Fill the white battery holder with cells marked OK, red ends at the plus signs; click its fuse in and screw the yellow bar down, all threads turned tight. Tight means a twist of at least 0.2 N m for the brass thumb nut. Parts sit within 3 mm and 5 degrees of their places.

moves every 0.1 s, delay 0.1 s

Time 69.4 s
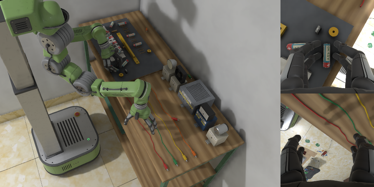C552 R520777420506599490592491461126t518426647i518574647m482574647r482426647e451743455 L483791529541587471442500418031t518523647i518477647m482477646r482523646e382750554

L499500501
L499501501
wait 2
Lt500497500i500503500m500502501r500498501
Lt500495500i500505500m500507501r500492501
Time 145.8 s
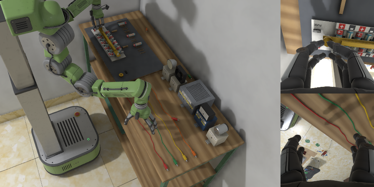C552 R521777420506599490592491461126t518426647i518574647m482574647r482426647e452744455 L449781616499600501564501423008t519507645i518484650m482489646r482512647e392734566

L508499497499438500500i500505497
L509499499500438499500t500501500i500506497
L509500501500437500500i500503498
Re500501500 L508500503500438500500e508503506
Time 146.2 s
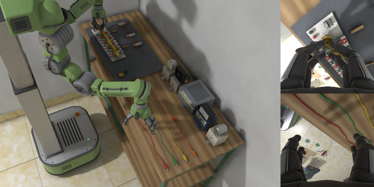C552 R520777420506599490592491461126t518426647i518574647m482574647r482426647e451743455 L452780615500600500600500501008t519511647i518487647m482489646r482512647e395739567

L507500505500437500500e507499506
L505500506500437500500e506500506
L504500508500438500500e506502507
L503499509500438499500e505500506
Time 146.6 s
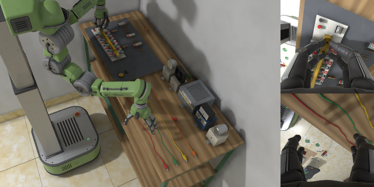C552 R520777420506599490592491461126t518426647i518574647m482574647r482426647e451743455 L455780616499600499562501578007t519511647i518488646m482489646r482512647e398740570

L501499509500438499500e504500506
L498500509500437500500e503500505
L496500509500438500500e502500505
L494499509500438500500e500500504
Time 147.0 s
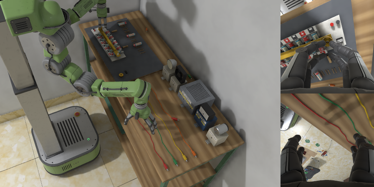C552 R520777420506599490592491461126t518426647i518574647m482574647r482426647e451744455 L456780619500600499490501600007t519511647i518488646m482489646r482512647e400740572

L492500507500438500500e499502502
Re499497501 L491500505500438500500e498503501
L490500503500438500500e496502499
L490499502500438500500e495501498
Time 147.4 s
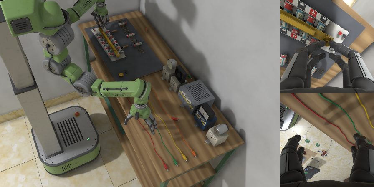C552 R520777420506599490592491461126t518426647i518574647m482574647r482426647e451743455 L454780623501600500417501555007t519511647i518488646m482489646r482512647e399740573

L490500499500437500500e495500496
L490500497500437500500e494500495
L491500495500438500500e494500494
Re500501500 L492500494500438500500e494500494
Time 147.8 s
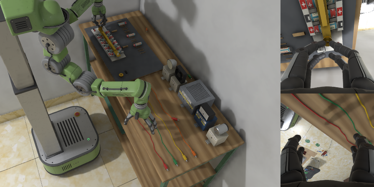C552 R520777420506599490592491461126t518426647i518574647m482574647r482426647e451742455 L450780623500600500408500460007t519511647i518488646m482489646r482512647e397740572

L494501492500437500500e495502494
L495502492500442500500e496506495
L497506495500462500500
L498509499500489500500
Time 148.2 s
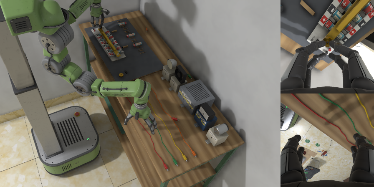C552 R520777420506599490592491461126t518426647i518574647m482574647r482426647e451743455 L448781621500600501462501408007t519511647i518488646m482489646r482512647e395742569

L500509503499522500500
L501509507499548501500
L504509508500561501500t500499500i500499502
L505509507500565501500
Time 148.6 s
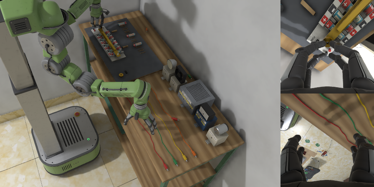C552 R520777420506599490592491461126t518426647i518574647m482574647r482426647e451743455 L448781621501600501463501407007t519512647i518489645m482489646r482512647e395742570

Re500501500 L507509506500565501500t500498500e504489503
L508509504500565502500
L508509501501565501500i500498503
L508509499501565501500t499497500
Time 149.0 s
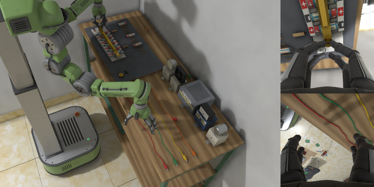C552 R520777420506599490592491461126t518426647i518574647m482574647r482426647e451743455 L451781623501600500402501481007t519513647i518490645m482489646r482512647e397736572

L507509497500565501500i500497503
L506509496500565501500t499496499
L505510494500564500500i500496503
L504510493501565500500
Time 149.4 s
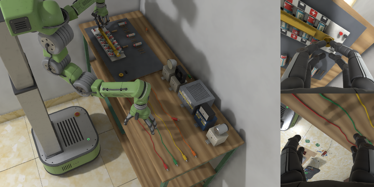C552 R520777420506599490592491461126t518426647i518574647m482574647r482426647e451743455 L455781622500600499424501565007t519513647i518490646m482489646r482512647e399732572

L502510492501565500500i500496503e497504494
L500510492500565500500t499496498e496507493
L498510492500564500500i500495503e495508493
L496510492500564500500t499496498e493508492
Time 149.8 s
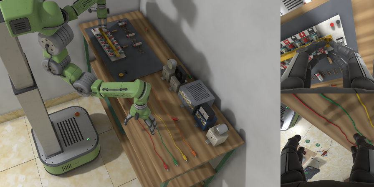C552 R520777420506599490592491461126t518426647i518574647m482574647r482426647e451744455 L456781619500600500503500600007t518512647i518489646m482489646r482512647e399731571

L493510492500565500500e492508492
L491510493499566500500t500496499e491507492
L490510495499565499500e491507493
L489510497499565499500t501497499e491508493
